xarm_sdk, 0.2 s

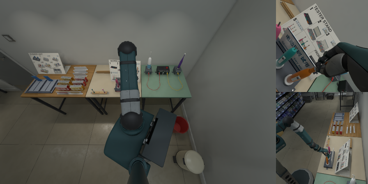R 367 -500 247, -5 -14 -99, 63 -77 8, 0, tips 16 45 123, 24 55 125, 5 51 124. Base. Head -64 57. Camera -30 112 1055, 24 -48 -84, -90 -44 0
arm.set_servo_cartesian([367.0, -500.2, 247.2, 175.6, 7.1, 38.8])
arm.set_gripper_position(0)
arm.move_thumb(15.6, 44.7, 123.3)
arm.move_index(23.9, 54.9, 125.1)
arm.move_middle(5.5, 51.1, 124.1)
base.move(0.0, 0.0, 0.0)
head.move(-63.8, 57.4)

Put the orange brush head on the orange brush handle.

arm.set_servo_cartesian([366.5, -499.2, 235.1, 175.9, 7.1, 38.8])
arm.move_thumb(17.1, 57.3, 117.9)
arm.move_index(22.2, 48.1, 122.5)
arm.move_middle(5.2, 45.8, 121.4)
base.move(-0.2, 0.0, 0.0)
